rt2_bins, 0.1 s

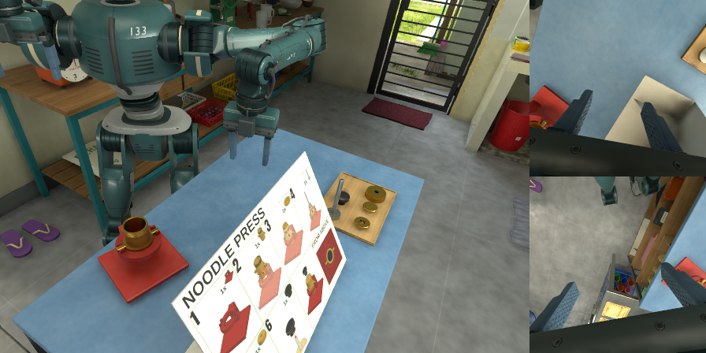R 327 -133 349, 0 0 -100, 0 100 0, 110. L 432 356 216, 0 0 -100, 29 96 0, 66. Base. Camera 1084 329 662, -79 8 -61, 5 100 7

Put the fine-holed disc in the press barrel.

0 128 128 128 128 128 128 0 123 145 128 128 128 128 102 128 128 128
